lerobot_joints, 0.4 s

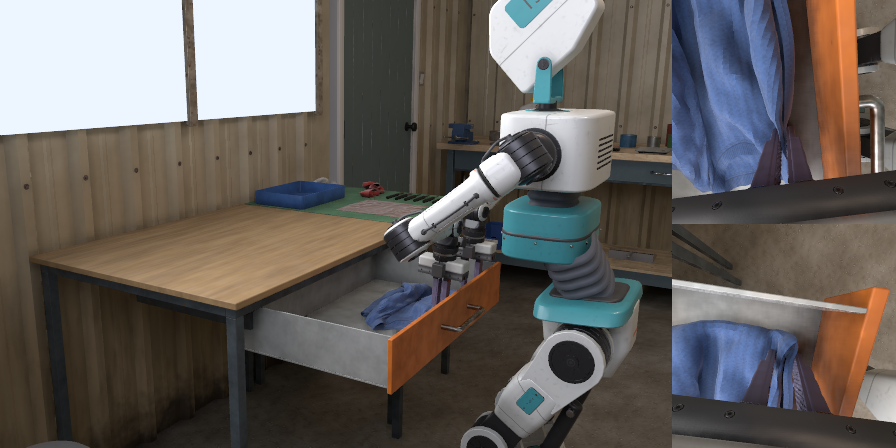R joints 68 54 -110 119 55 -65 -14, 324 -225 663, 3 0 -100, -100 0 -3, 26. L joints 51 14 -91 101 47 -87 -1, 330 -5 662, 7 0 -100, -100 0 -7, 8. Torso joints 314. Base. Camera -344 1608 1303, 52 -83 -22, -85 -53 0
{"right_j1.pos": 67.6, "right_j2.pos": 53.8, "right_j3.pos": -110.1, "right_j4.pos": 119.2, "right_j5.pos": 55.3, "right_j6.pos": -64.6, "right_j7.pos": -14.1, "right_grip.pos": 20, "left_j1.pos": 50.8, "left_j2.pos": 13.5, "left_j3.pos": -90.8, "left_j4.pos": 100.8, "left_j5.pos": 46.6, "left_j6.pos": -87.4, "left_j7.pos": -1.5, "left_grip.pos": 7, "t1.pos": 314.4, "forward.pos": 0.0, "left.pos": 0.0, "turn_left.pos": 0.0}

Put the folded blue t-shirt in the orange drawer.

{"right_j1.pos": 68.8, "right_j2.pos": 54.3, "right_j3.pos": -109.4, "right_j4.pos": 120.2, "right_j5.pos": 58.1, "right_j6.pos": -66.2, "right_j7.pos": -15.1, "right_grip.pos": 20, "left_j1.pos": 50.8, "left_j2.pos": 13.5, "left_j3.pos": -90.7, "left_j4.pos": 100.6, "left_j5.pos": 46.8, "left_j6.pos": -87.4, "left_j7.pos": -1.7, "left_grip.pos": 3, "t1.pos": 314.4, "forward.pos": -0.2, "left.pos": 0.0, "turn_left.pos": 0.0}
